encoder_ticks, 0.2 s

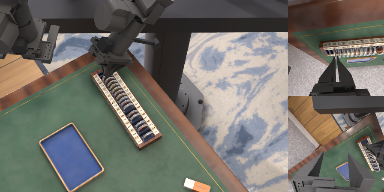R joints -15 6 113 62 91 -7, 292 -368 154, -2 0 -100, 12 99 -1, 75. L joints 64 48 83 10 93 4, 314 -203 45, 32 -55 -77, 86 51 -1, 5. Camera 848 -146 858, -49 4 -87, 3 100 3
1883,2113,3335,2756,3078,1964,75,2773,2597,2988,2158,3103,2091,5

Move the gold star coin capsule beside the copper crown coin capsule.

1883,2113,3335,2756,3078,1964,75,2773,2597,2987,2158,3101,2092,20
